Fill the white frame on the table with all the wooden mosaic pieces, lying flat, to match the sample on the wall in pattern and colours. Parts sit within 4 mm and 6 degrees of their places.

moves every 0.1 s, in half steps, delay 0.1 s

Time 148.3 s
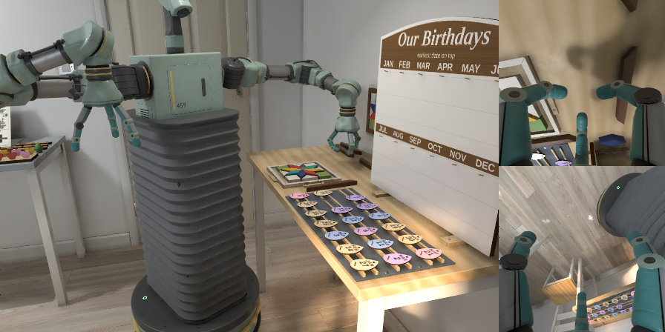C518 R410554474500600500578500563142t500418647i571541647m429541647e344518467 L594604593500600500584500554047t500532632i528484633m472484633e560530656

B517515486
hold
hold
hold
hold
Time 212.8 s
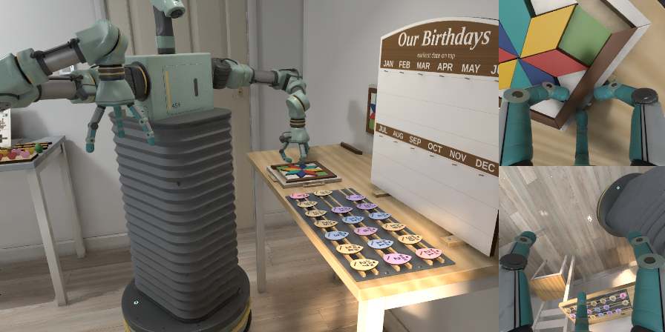C518 R417554473500600500566500576142t500418647i571541647m429541647e353518456 L543613598499600500404499527040t500528633i525486632m476486633e542538666

L498492501
L498484501
L498472501i501500501
L498462501i499501500
L498464501
L498470501
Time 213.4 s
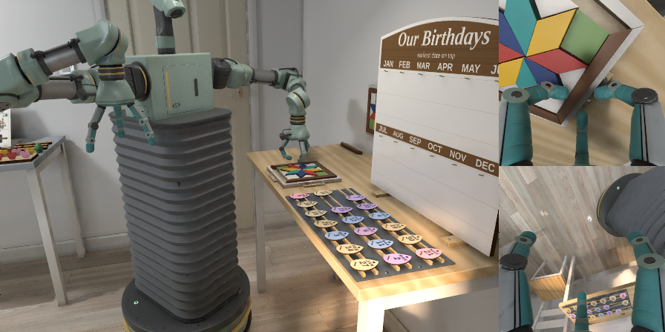C518 R417554472500600500566500576142t500418647i571541647m429541647e353518456 L543610598499600500404499527041t500528633i526485633m476486633e542537667

hold
hold
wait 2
Lt500502502i501499502m498499502
Lt500512509i511493510m488493510
Lt500532515i528484515m471483515
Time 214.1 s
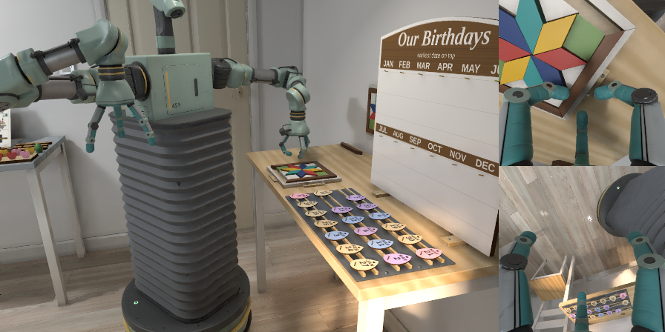C518 R417554472500600500566500576142t500418647i571541647m429541647e353518456 L543606598499600500404499527041t500529633i525486633m476486633e542536667

Lt500543512i538478512m462478512
Lt500540505i535480505m466480505
Lt500525499i522487499m479488499
Lm490494498
hold
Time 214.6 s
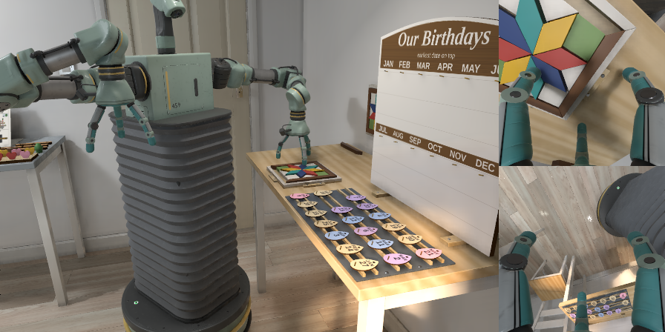C518 R417554472500600500566500576142t500418647i571541647m429541647e353518456 L543606598499600500404499527140t500578648i568461648m433462648e542536667

hold
L501496504500498500500t500489500i493504500m508504500
L505494509499494498500t500487500i490506500m511506500
L512492521497486500500t500488500
L520490530494478499500t500493499i492505499m509505499
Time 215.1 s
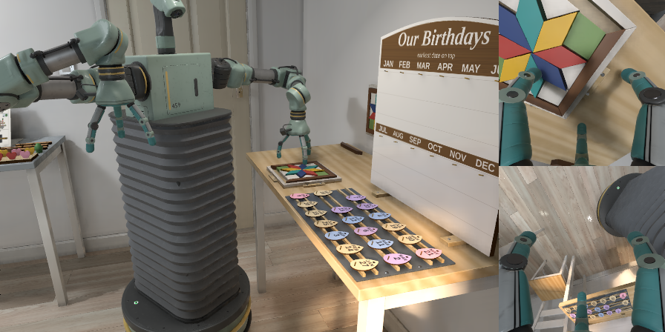C518 R417554472500600500566500576142t500418647i571541647m429541647e353518456 L543606599499600500403499525127t500571647i562464647m438464647e542535668

L533488546494468499500t500495500i491505500m510506500
L543486561496462501500t500495500i491505500m510506500
L557486575500458503500t500494500i491505500m505503500
L566488583503456503500t500493500i497502500m504502500
L572492586504454502500t500493500i497502500m503502500
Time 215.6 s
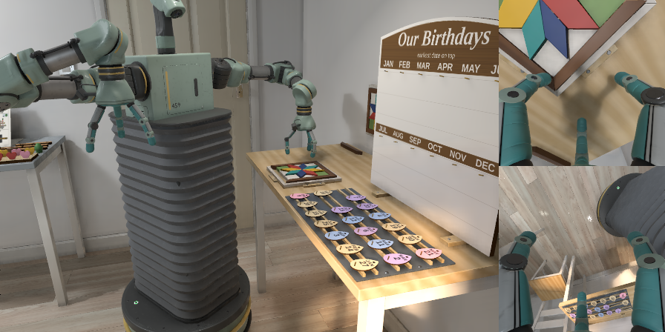C518 R417554473500600500566500576142t500418647i571541647m429541647e353518456 L552604610499600497400499500102t500562647i550471647m450471647e536530677

L573494585504454502500t500502500i498501500m504502500
L572496583503452500500t500502500i495503500m505503500
L572498580502454499500t500498500i498501500m501500500
L571500579500454497500t500496500i498501500m502501500
L570500577502454496500t500495500i497502500m502501500
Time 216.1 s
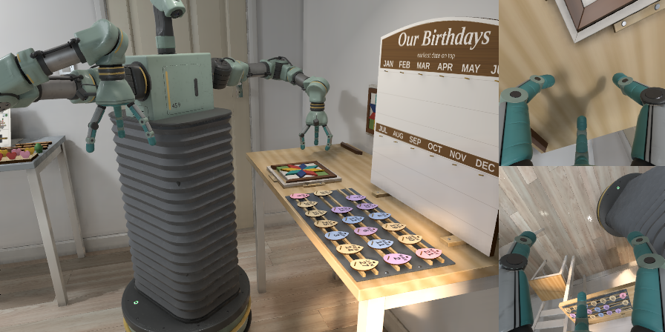C518 R417554473500600500566500576142t500418647i571541647m429541647e353518456 L568603628498600499406498465094t500558647i547473647m454473647e530526684

L568500576500454497500i501500500m498499500
L567500574500454497500
L570502575499454496500
L573502575499454496500
L574504573499456496500
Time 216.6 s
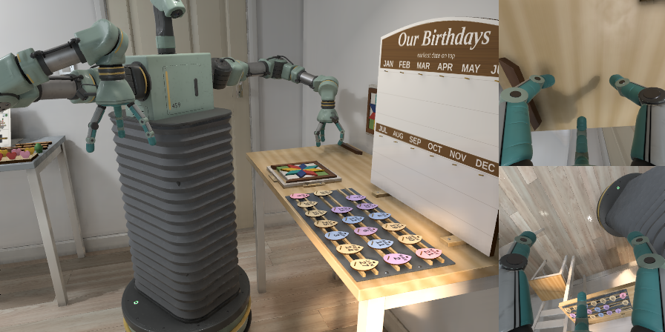C518 R417554473500600500566500576142t500418647i571541647m429541647e353518456 L583604645500600498424499436093t500555647i547473647m453473647e528524685

L575504571500458497500
L572506562502468499500
L566510551503476500500
L552516535503488503500
L535520520
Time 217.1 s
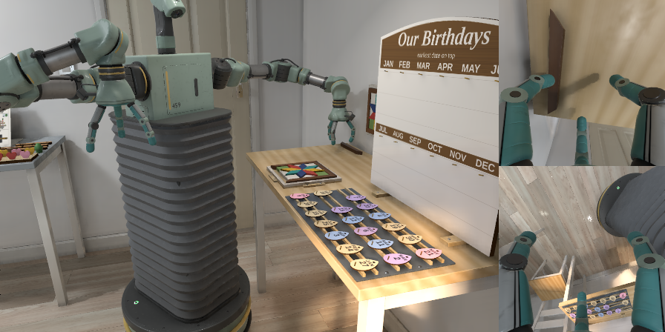C518 R417554473500600500566500576142t500418647i571541647m429541647e353518456 L599606659501600499443500418093t500555647i547473647m453472647e532528681

L518518509
L507514505
hold
hold
L497498500
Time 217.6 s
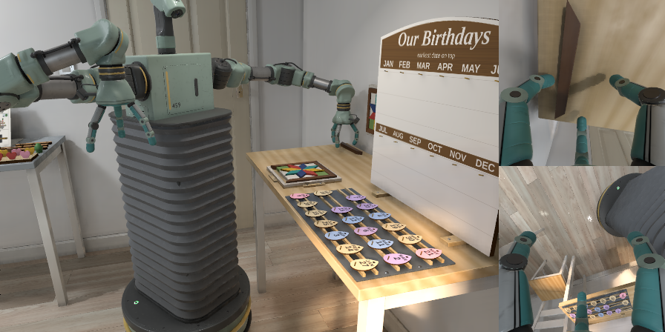C518 R417554473500600500566500576142t500418647i571541647m429541647e353518456 L603610661500600499444499417093t500555647i547473647m453472647e536532676

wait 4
L497496500
hold
hold
L496500498
L497504497503500500500
L499510498
L500516497
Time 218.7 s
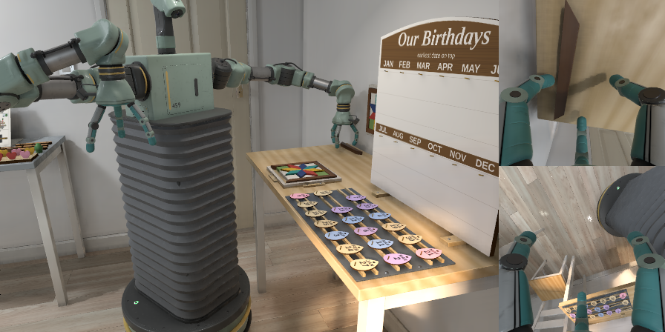C518 R417554473500600500566500576142t500418647i571541647m429541647e353518456 L602611660500600500443500418093t500555647i547473647m453472647e536532676

L499516498
L499512498
L494504499
L489500499
L479498497
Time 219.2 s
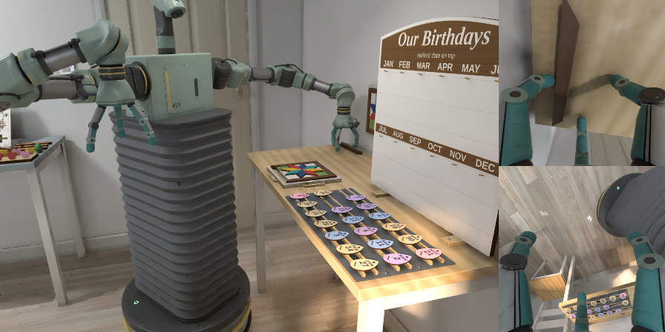C518 R417554473500600500566500576142t500418647i571541647m429541647e353518456 L602614660500600501443500417093t500555647i547473647m453472647e537533675

L472496495
L466496494
L464496494
L464498494
L464496494
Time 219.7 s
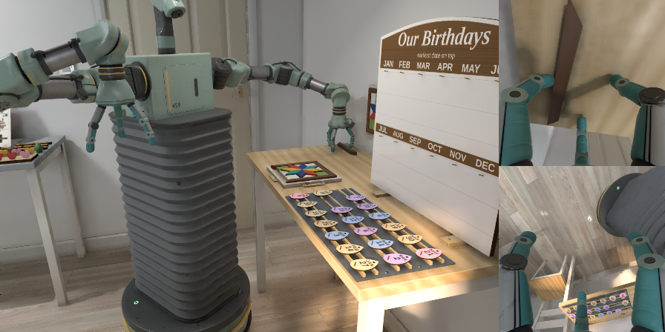C518 R417554473500600500566500576142t500418647i571541647m429541647e353518456 L597614659500600501443501418094t500555647i548473647m453472647e534531679

L465496493
L465496493
L471498493
L479496497
L490494498
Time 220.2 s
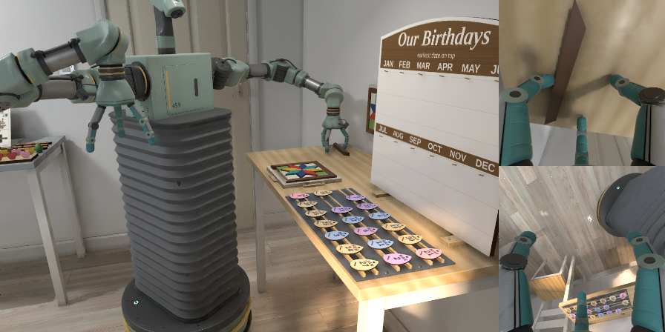C518 R417554473500600500566500576142t500418647i571541647m429541647e353518456 L590614657500600501443501418094t500555647i548473647m453472647e531528683

L497488500
L500482500
L501474502
L498478501
L498482501
